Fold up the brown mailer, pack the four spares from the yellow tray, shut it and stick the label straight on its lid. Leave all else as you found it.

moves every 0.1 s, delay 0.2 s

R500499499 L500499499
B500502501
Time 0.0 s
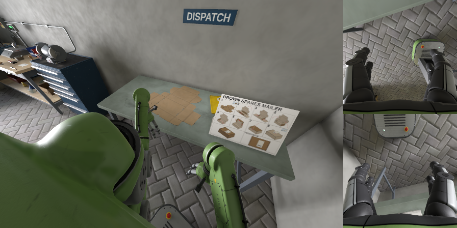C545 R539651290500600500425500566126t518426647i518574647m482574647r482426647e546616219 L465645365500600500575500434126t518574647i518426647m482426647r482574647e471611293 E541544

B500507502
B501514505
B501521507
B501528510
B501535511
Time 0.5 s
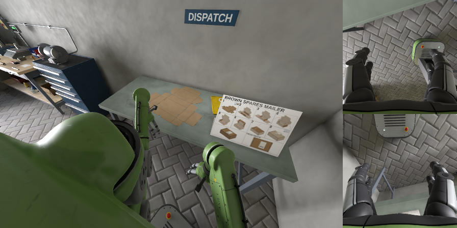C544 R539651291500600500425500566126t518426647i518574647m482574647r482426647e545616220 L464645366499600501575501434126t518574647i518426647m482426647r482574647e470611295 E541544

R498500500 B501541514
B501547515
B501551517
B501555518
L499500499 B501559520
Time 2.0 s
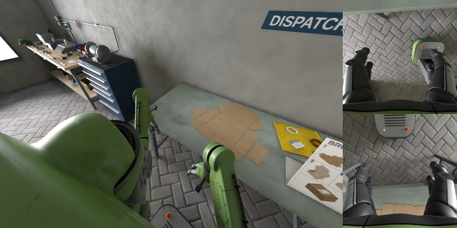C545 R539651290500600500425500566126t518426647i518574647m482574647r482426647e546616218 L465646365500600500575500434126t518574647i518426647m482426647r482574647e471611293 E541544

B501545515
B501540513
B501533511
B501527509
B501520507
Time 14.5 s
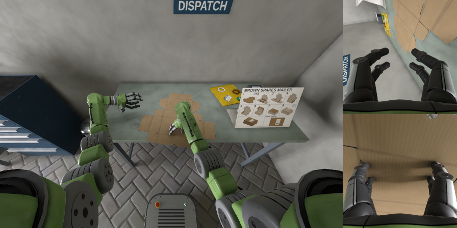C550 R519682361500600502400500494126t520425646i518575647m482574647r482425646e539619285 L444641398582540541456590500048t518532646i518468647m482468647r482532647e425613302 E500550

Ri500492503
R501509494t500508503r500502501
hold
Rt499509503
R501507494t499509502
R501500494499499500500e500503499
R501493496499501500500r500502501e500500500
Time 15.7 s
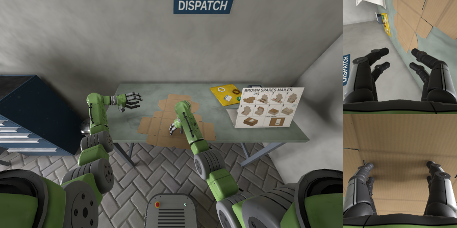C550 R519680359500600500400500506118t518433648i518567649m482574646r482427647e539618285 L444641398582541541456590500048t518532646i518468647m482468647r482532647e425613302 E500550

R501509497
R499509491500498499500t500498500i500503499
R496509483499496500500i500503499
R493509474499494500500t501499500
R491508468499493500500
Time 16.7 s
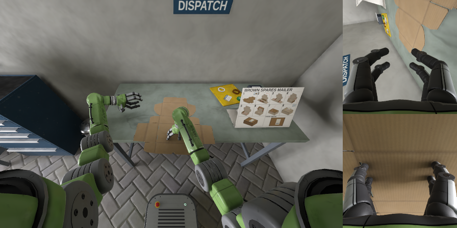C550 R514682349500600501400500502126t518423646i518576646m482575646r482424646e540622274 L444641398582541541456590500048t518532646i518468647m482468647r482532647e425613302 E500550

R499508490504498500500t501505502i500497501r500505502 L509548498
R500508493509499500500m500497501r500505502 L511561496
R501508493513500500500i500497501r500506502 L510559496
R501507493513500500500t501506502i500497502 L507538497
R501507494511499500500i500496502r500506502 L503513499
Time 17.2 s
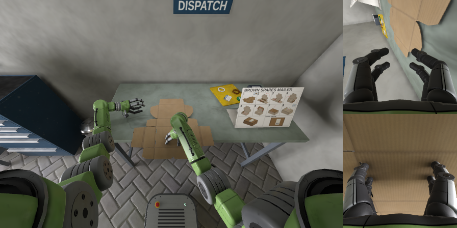C550 R512682342500600509400500496126t518424646i518576646m482575646r482424646e541625265 L446657397582540541456590500048t518532646i518468647m482468647r482532647e425614303 E500550

R501507495507499500500t501506502r500506502 L501500500499500501500
Ri500495502m500497502 L501499499
R500506497501500500500m500496502
Rt500505502i500495502
Rr500505502
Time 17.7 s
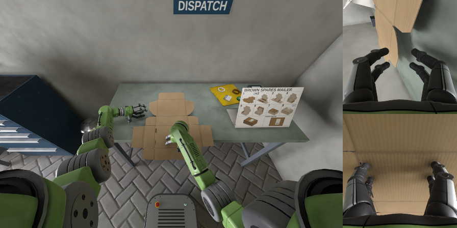C550 R512682342500597526400501496126t519425646i518576646m482575646r482426646e545629256 L448667397582541540456590500048t518532646i518468647m482468647r482532647e425612307 E500550

R501506498
Ri500495501
Rm500496501
Ri500494501 L501500500
Rt500506502i500494502
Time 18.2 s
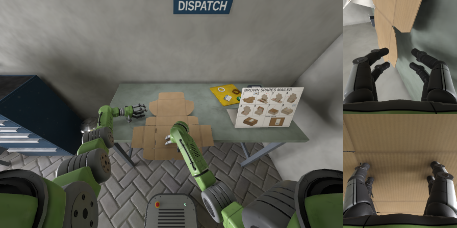C550 R512682342500596527400501496126t519426646i518575646m482574647r482426646e545629256 L448667397582541540456590499048t518532646i518468647m482468647r482532647e425612306 E500550

hold
Rr500505503
Ri500495503m500496502
hold
Rt499506502i500494503 L512502505500497500500
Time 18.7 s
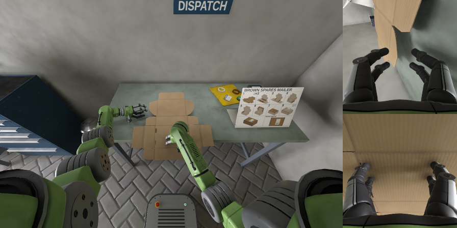C550 R512683342500596527400501496126t519426646i518574646m482574646r482426646e545629256 L448667397582541540456590499048t518532646i518468647m482468647r482532647e425611307 E500550

L533507515500491500500
Rr500506501 L548510521499487500500
Rt500504502 L550508521499486499500
L543506519499486499500
L534504514499486499500
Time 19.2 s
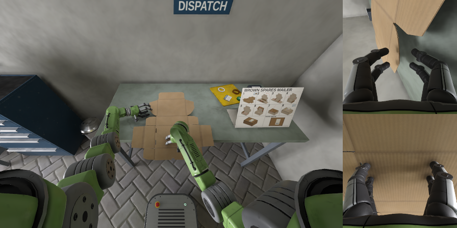C550 R512682342500596527400501496126t518427647i518574647m482574647r482426647e545629256 L457670401579541546456590496048t518532646i518468647m482468647r482532647e433619303 E500550

R501499498501499500500t500503501 L522498508500490499500
R502487497504499500500 L510491502
R502479508515500501500t500502501i500496501r500502501 L502489499501498500500
R503477526532501502500t500498499i500499500m500501499r500497499
R504482534540502502500t500496499i500503499m500503499r500495499
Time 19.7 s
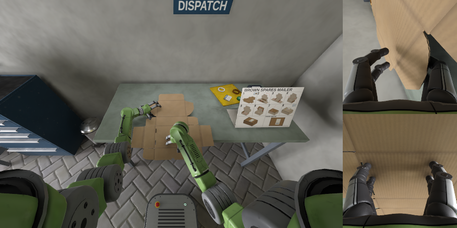C550 R512680341500596529400501496126t518430648i518571648m482571648r482431648e545629254 L473670409568541561459590485048t518532646i518468647m482468647r482532647e443626297 E500550

R504489530537501502500t500496498i500505498 L501498498500500500500
R502499519526500501500t500498499 L502495497504504503500t500503500i500497500m500497500r500503500
R500510508513500500500 L505489493511510509500
R499519502505500500500 L506483489516515514500t500503500
R500526499 L507481486518517515500t500501500
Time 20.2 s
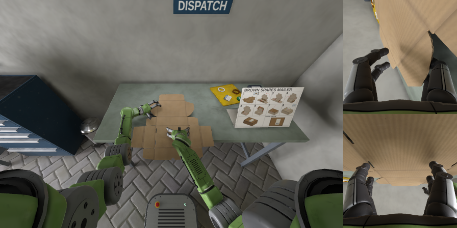C550 R513673356499568574400500498126t518426647i518573647m482574647r482426647e551636242 L473668408568541561458590488049t518533646i518468647m482468647r482532647e443627296 E500550

R501524498 L507478481522521517500r500501500
R502519497 L507472474528527520500
Rt502502501 L506471467532531521500t500499500i500502500m500502500r500499500
L505474462533533519500t500495499i500507499m500507499r500492499
Rt503503501i500503499 L503479458532533517500t500490499i500513498m500513498r500485498
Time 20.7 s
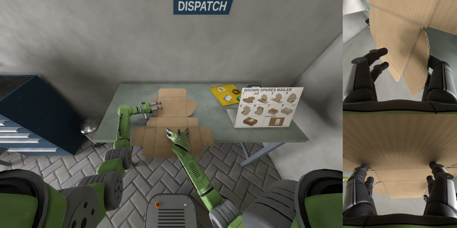C550 R513679358498563578400498499126t516424646i518572647m482574647r482426647e551638242 L477658400576541551438569537056t518538647i518465647m482465647r482536646e443630292 E500550

Rt504504501 L501484457530532515500t500488498i500516496m500516496r500479496
L500489456528530514500t500493499i500508498m500508498r500487498
Rt505505502i500504499 L499494455526528512500t500494499i500505499m500505499r500491499
L498499455522524510500t500497500i500501501m500501501
Ri500504499 L497502456517521507500t500498501i500499502m500499502r500499501
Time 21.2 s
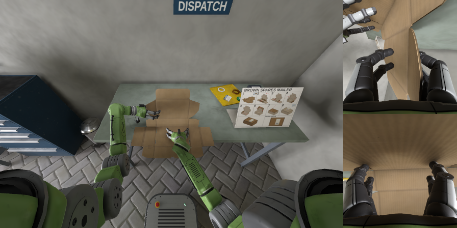C550 R513679358498563578400498499126t516424645i518573647m482574647r482426647e552638242 L478648378586542530461515591032t518528645i518480644m482480644r482524644e442633285 E500550

Rt505505502 L497506458512518505500
Rt505505502 L497509460509517504500r500501501
Rt505505502i500504498 L498509470506513503500i500499501m500499501r500501501
L499505485503507502500t500503500i500490501m500490501r500509501
Rt505506502 Lt500509500i500486501m500486501r500512501
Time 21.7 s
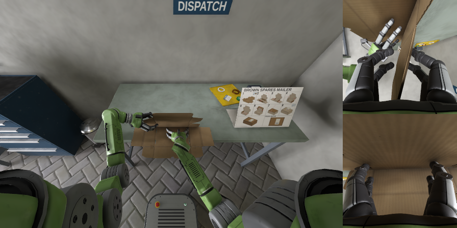C550 R513679358498563578400499499126t517425646i518573647m482574647r482426647e551638243 L476650355587547513495483598033t518528647i518479645m482479645r482522645e443637275 E500550

Lt500510500
Rt505506502
Ri500504498 Lt500503500
Rt505506502 L500501501m500499500
L500502502t500499500
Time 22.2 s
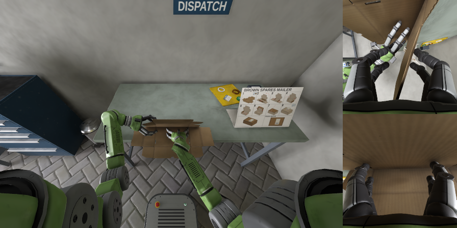C550 R513679358499563578400500499126t518425646i518574647m482574647r482426647e551638243 L475651351587548509502480598056t518538647i518466647m482466647r482534647e443638274 E500550

Lt500498500
Rt505507502i500504499 Lt500497499
Lt500496499
Lt500495499
Ri500504499 L500502498500501500500
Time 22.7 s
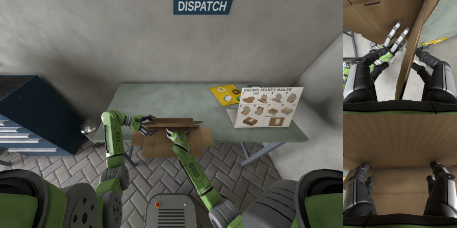C550 R513679358499563578400500499126t518425646i518574646m482574647r482426647e551638243 L475652351587548509502480598058t518539647i518465647m482465647r482534647e443638274 E500550

L498509486503506501500t500496500
L497516476506511502500t500496500
Rt505507502 L497513481505509502500
Ri500504498 L499503495501503501500t500499500i500497500m500497500r500504500
L502491516495493499500t500501501
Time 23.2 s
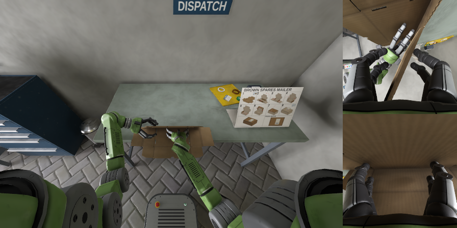C550 R513679358499563578400500499126t518426646i518574647m482574647r482426647e551638243 L475655346587549504510476597055t518536646i518465647m482465647r482534647e443639271 E500550

L504482533491485496500r500503500
Rt505507503 L505481544490482495500t500502501
R501517497495500500500 L505486548489481495500t500501500
R501518501481500500500 L504493550485479494500
R501519505467500499500t505508502 L503497550481477492500
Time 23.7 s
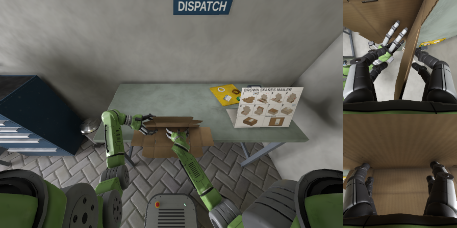C550 R513679359499563578400500499126t519426646i518574647m482574647r482426647e551638243 L476650355587547511496483599059t518537647i518463647m482463647r482538647e442637276 E500550

R501521507459500500500 L501502548478476490500
R501522507457500500500 L499505545477476490500
R501522507458500501500i500498501 L495508539478477490500
R502520505462500501500i500494503 L492508533480478491500
R503518501475501502500i500492503 L485509526483481492500
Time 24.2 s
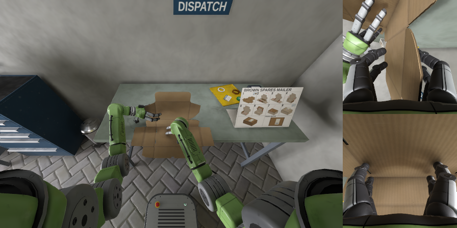C550 R513680361501590544400501499126t518425646i518580644m482574647r482426647e541629268 L477649378586542528463515592059t518538647i518462647m482462647r482538647e442632288 E500550

R502515497488501502500t503510503i500490504m500499500 L478507520486484493500
Ri500491504 L468505512490489495500
Rt502509503i500491504m500497501 L462503507494493497500
R502514494t501509504i500491504m500496502r500501500 L461502504496495498500
Rt500510504i500490504 L465504501498499500500
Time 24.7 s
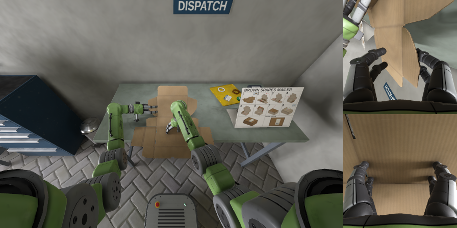C550 R513682363501600501400501497126t522425646i518578645m482576646r482426647e536617289 L467653392581541542441549564059t518538647i518462647m482462647r482538647e438629291 E500550

Ri500490504m500496502 L475514491501510508500
R502515494498501501500t499510503i500489504m500495502r500501500 L484524480504522515500
Rt499510503 L489530474505528519500
Rt498510503i500488504 L490530473505529520500
Rt498511504m500495502 L491530474505529520500
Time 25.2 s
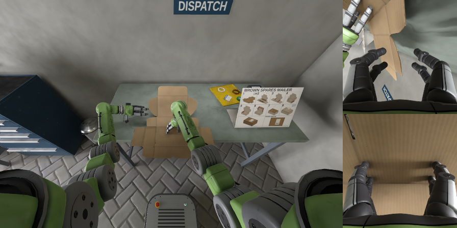C550 R513682363501600502400501498126t522425646i518577645m482576646r482425646e537617289 L452657390581545537443547567059t518538647i518462647m482462647r482538647e430623297 E500550

Rt498511504i500487505m500494502r500502501 L492528476504527518500
Rt497512504 L495518485503518512500
Rt497512504i500487505r500503501 L498508493501508506500
Rt497513504i500486505m500494502
Rt497513504m500493503
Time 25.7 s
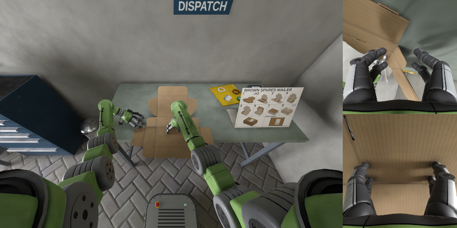C550 R513682363500600501400500499126t520424646i518576646m482575646r482425646e537617289 L446673376572570503473525593059t518538647i518462647m482462647r482538647e429617303 E500550

Ri500485505
Rt497513504
hold
Rt497514504i500484505m500492503r500503502
L510502502500501500500
Ri500483505r500504502 L524505504
Rm500492503 L535507505500502500500
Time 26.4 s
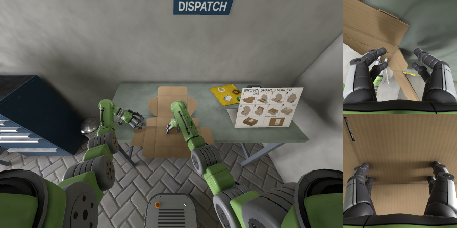C550 R513682363500600501400500499126t518425646i518576646m482575646r482425646e537617289 L446674375571571501474524593059t518538647i518462647m482462647r482538647e429617304 E500550

R503515496t499515505 L539507505
Ri500483506m500491504 L530502500500501500500
L513494489
Rt499515505i500482506r500504502 L501488480
L500486475
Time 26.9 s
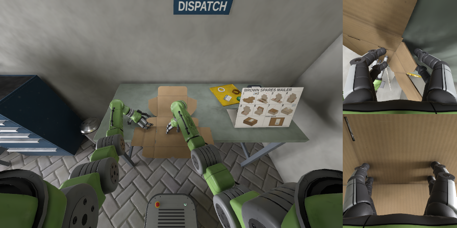C550 R513682363500600501400500499126t518425646i518576646m482575646r482426647e536617289 L461676376571571500476524594059t518538647i518462647m482462647r482538647e436620303 E500550

Rm500490503 L504487475
L509489476e507516477
Rt499516504i500482505r500505501 L514492480r500497500e508513481
Ri500481505 L518494486r500496500e508509485
L521495493r500495500e508505491
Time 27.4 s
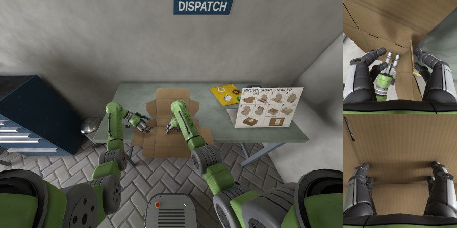C550 R513682363500600501400500499126t518425646i518575646m482574647r482425647e537617290 L462670365570571500475524594059t518538647i518462647m482462647r482541647e439629291 E500550

L523498499e508503497
Rt499516505m500490503r500505502 L523500506r500495499e508500503
Ri500481506 L523502513e507497509
L518503513e505497511
Rt499517505r500506502 L510502508
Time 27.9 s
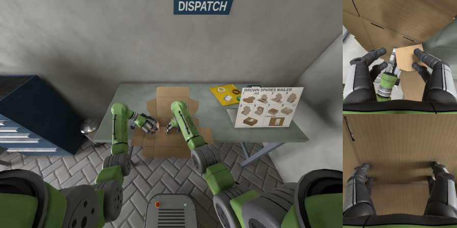C550 R513682363500600501400500499126t518425646i518575646m482574646r482425646e537617290 L473667362571571500476524594059t518538647i518462647m482462647r482537646e444632287 E500550

L497492500t500499500i500501500m500501500
L484477494t500491498i500513498m500513498r500488499
Ri500480506r500506503 L481473489497494499500t500479495i500529493m500529493r500472493
L490482486491482496500t500468489i500543483m500543483r500458483
L501495483486470494500t500504502i500494502m500493502r500507502
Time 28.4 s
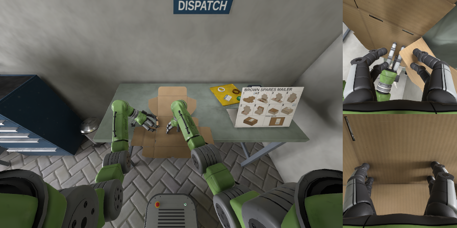C550 R513681363500600501400500499126t518425646i518575646m482574646r482426646e536616290 L472661363571571500475524594049t518533646i518468646m482468646r482531646e444629289 E500550

Rm500490504 L508501482483462492500t500515504i500480506m500480506
L511503481481459491500
Ri500480506 L514503481481459491500
Rt499517505 L516503481481459491500
L518504481481459491500r500502500
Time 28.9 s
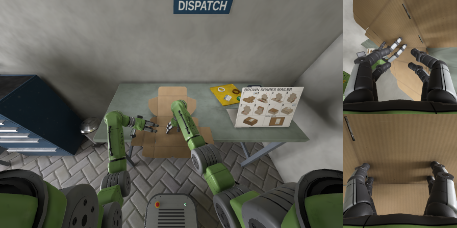C550 R513681363500600501400500499126t518426646i518574647m482574647r482426647e537616290 L474659354571565525434551554046t518532646i518470647m482470647r482530646e446637269 E500550

L519504480481458491500
L520504479481458491500
Rt499516505r500506502 L523506475481459491500
Rm500491503 L530510467481459491500
L526508471485467493500
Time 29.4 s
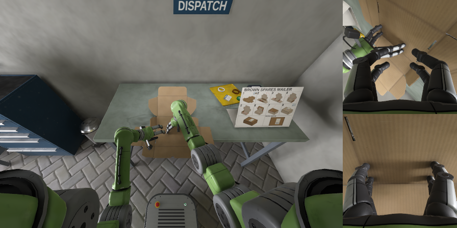C550 R513681363500600501400500499126t518426647i518574647m482574647r482426647e536616290 L482661344552569551430568478049t518533646i518468647m482468647r482533647e453640242 E500550

L513504485493483496500
Rt500515505 L503502498
hold
hold
Ri500480505
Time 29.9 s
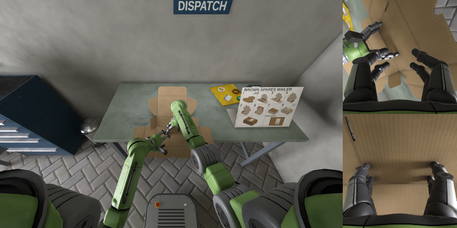C550 R513681363500600501400500499126t518426647i518574647m482573647r482426647e536616290 L490663335538574556451567445049t518533646i518468647m482468647r482533647e449637228 E500550

Rt500514504
Rr500505501 L501501502
hold
Rt500513504m500492502
Ri500481505
Rm500493502
Rr500504502 L503502498499498500500
Ri500482505r500503502 L513508480496492498500
Rt500512503m500494502 L522515459493486497500
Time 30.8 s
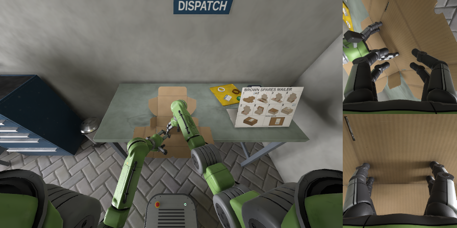C550 R513681363500600501400500499126t518426647i518573647m482572647r482427646e536616290 L490663335538574555451567445049t518533646i518468647m482468647r482533647e449637228 E500550

L523520446495489498500
Rm500495502 L517524447
Rr500503501 L509536466
L504545490
Rt499511503i500483505m500496502 L502534508
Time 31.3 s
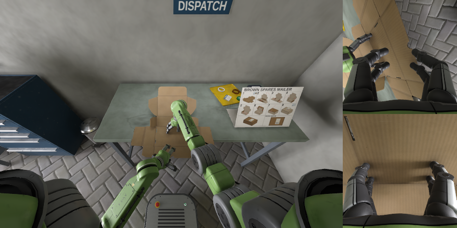C550 R513681364500600501400500499126t519426647i518573647m482572647r482427647e536616290 L499673313532576556461564434049t518533646i518467647m482468647r482533647e434633218 E500550

L501513517
Rr500502501 L501496520
Rm500496502 L500487519
Rt499510504m500497502 L496478515
L492473512501500499500
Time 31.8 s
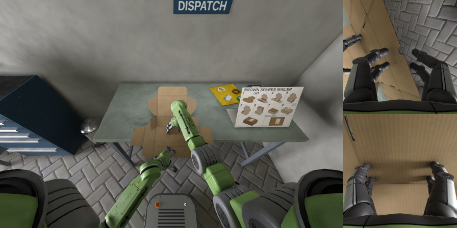C550 R513681363500600501400500499126t518426646i518573647m482573647r482427647e536616290 L499682317533576556461565434049t518533646i518467647m482468647r482533647e435635219 E500550

Ri500484505m500497501 L489472514
L487472520r500496500
Rr500501500 L486474526501500500500r500493499
Rt500509503i500485505m500498500 L486478530502500500500t500498500i500504499m500504499r500493499
R503516495 L486486534t500493499i500510498m500510498r500486498
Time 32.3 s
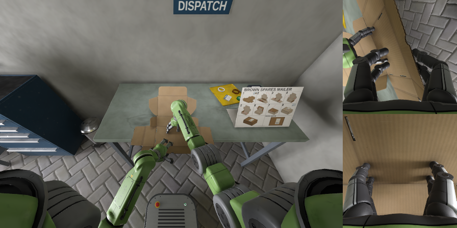C550 R513681364500600501400500500126t518427647i518573647m482573647r482427647e536616290 L494669325534576556462566434050t518533646i518467647m482468647r482541648e441635220 E500550

L487492536t500489498i500517496m500517496r500480496
Rt500508502i500486504 L491501535t500502501i500496501m500496501r500492500
Rr500500501 L496506532t500506501r500493500
Rt500507502m500499501r500499500 L499508523
L499507514500501500500r500494499
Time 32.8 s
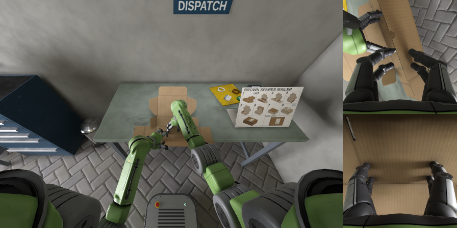C550 R513681364500600501400500500126t518427647i518573647m482573647r482427647e536616290 L488665340534575557463566435036t518528646i518476645m482476645r482535646e449637231 E500550

Rt499507503i500487504 L495503506494507495500r500494500
L490498500487514491500
Rm500499500 L486494495484518488500
Rt500506502 L486493490483518488500
Ri500488504 L486494484483518488500r500501500
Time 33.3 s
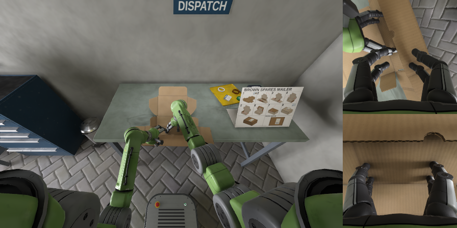C550 R513681364500600501400500500126t518427647i518573647m482573647r482426647e536616290 L485665343546577543460562432050t518533647i518467647m482467647r482530646e452637241 E500550

Rm500500499 L487497479484517489500r500502500
Rm500501500 L488502477486515490500r500503500
Rt499505502 L489507478488512492500
Ri500489504 L482514485492508495500r500502500
Ri500489503 L475520492r500502500
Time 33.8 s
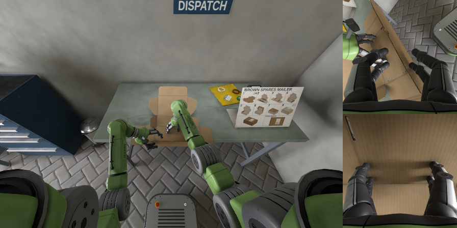C550 R513681363500600501400500499126t519426647i518573647m482573646r482426647e536616290 L480663333567573509452553430050t518533647i518467647m482467647r482531646e451632253 E500550

L471523496
Ri500490503e501506496 L473521497r500501500e495507503
Rr500499499 L483514498
Rt499505501 L493506499
Rt499504501i500491503 L499502500
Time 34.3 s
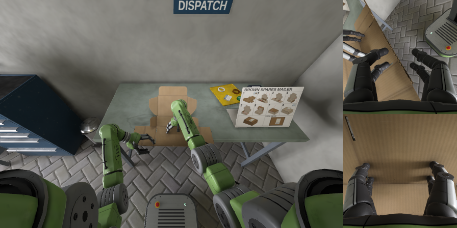C550 R513681363500600501400500500126t518426647i518573647m482574647r482426647e537616290 L467672328571570500450551430050t518533647i518467647m482467647r482533646e448632256 E500550

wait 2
Ri500491503m500500499r500499500
hold
Rt499504502i500492503
hold
Rm500501500 L502499500
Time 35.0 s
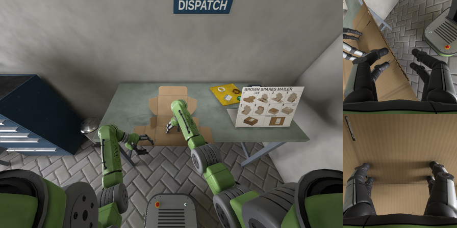C550 R513681363500600501400500500126t518426646i518573647m482574646r482426646e537615290 L465673327571570500450550430050t518533647i518467647m482467647r482533646e448632256 E500550

Ri500493503
hold
Rm500500501r500500501
hold
L498496508
Ri500493503 L494489519500501500500
Rm500499500 L494484530
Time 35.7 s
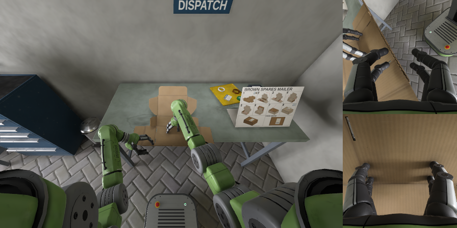C550 R513681363500600501400500500126t518426647i518573647m482575647r482426647e536615290 L465673327571570500450550430050t518533647i518467647m482467647r482533646e448632256 E500550

Ri500494502r500499499 L498485535
L505488536
Rt500504501 L512491533r500498500
L517494526
L520496517
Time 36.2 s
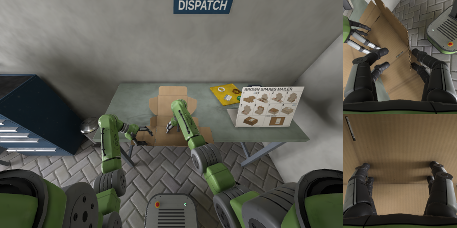C550 R513681363500600501400500500126t518426647i518573647m482574646r482426647e537615290 L464667341571570498449550430050t518533647i518467647m482467647r482535647e444628269 E500550

L521497509t500498500
L522497502t500497500
Ri500495502 L522498495
Rt499505503 L522499488t500496500
Rm500499501 L517501488
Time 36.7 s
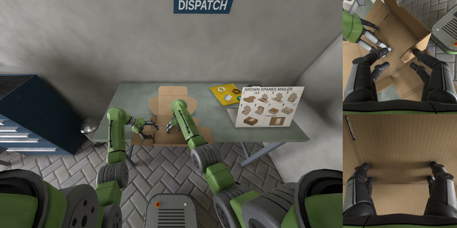C550 R513681363500600501400500499126t519426646i518573647m482574646r482426646e537615290 L473664349571571499449550430052t518535647i518467647m482467647r482533647e446627275 E500550

Rt499506503 L510501493500500500500
Rm500498501 L498493501t500497499i500503499m500503499r500497499
Rt500505502 L486479507t500494498i500509498m500509498r500491498
Rt500504501m500498500 L472469515505506501500t500490498i500515497m500515497r500485497
L462469523514516503500t500501501i500500501m500500501r500500501
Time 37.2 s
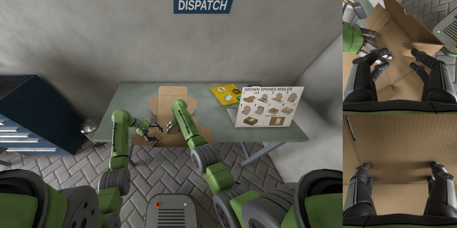C550 R513681363500600501400500499126t518427647i518574647m482575647r482426647e536615290 L479663345571571499449550430048t518531647i518467647m482467647r482532647e448628271 E500550

Ri500495502 L455473530522525505500
L451476533526530506500t500506501e478470540
Rt499504501m500498501e502506496 L453488523523527505500i500496500m500496500e480472526
Ri500496501r500501500e501508496 L460507502516518504500e485485505
Rt499503501e501510496 L473517489508509503500e492498492
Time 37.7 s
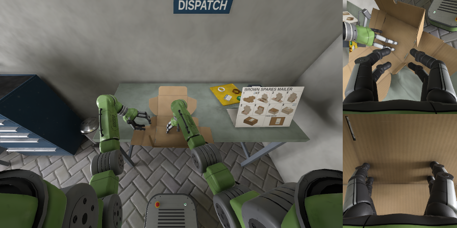C550 R513681363500600501400500499126t519426647i518574647m482574646r482426646e536615290 L461650355567574498432561459041t518529647i518472647m482472647r482528647e439616286 E500550

Rm500497501 L488511492e497502493
Ri500496502e501509496 L498503498501500501500e499501498
hold
Rt499504502 L502501501500500500500
hold
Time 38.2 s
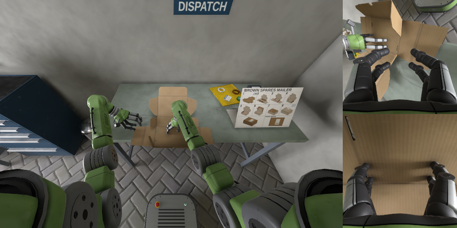C550 R513682363500600501400500499126t518426646i518574646m482574646r482426646e537618290 L446653356563577498423563488045t518530646i518469646m482469646r482530647e435613287 E500550

L501500500
Rm500497502r500501501 L494509492501501501500
L480525479504504501500
L470541465505506501500
L468550455506507501500
